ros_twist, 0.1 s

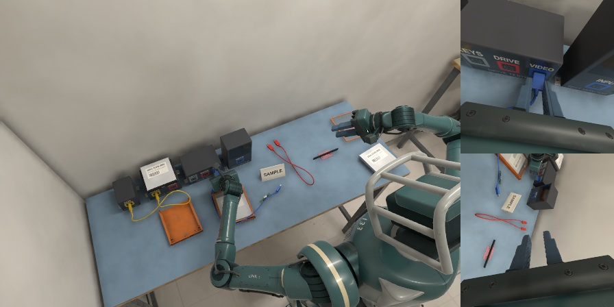R 439 -91 345, 54 54 -64, 45 45 77, 23. L 619 305 45, 75 0 -67, 0 -100 0, 19. Base. Camera -18 480 1196, 52 -19 -83, -40 -92 -4

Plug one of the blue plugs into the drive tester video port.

right_twist: {linear: {x: 0.000, y: 0.000, z: 0.000}, angular: {x: 0.00, y: 0.00, z: 0.00}}
right_gripper: {position: 0.023}
left_twist: {linear: {x: -0.011, y: -0.003, z: -0.001}, angular: {x: 0.00, y: 0.00, z: 0.00}}
left_gripper: {position: 0.000}
cmd_vel: {linear: {x: 0.000, y: 0.000}, angular: {z: 0.00}}
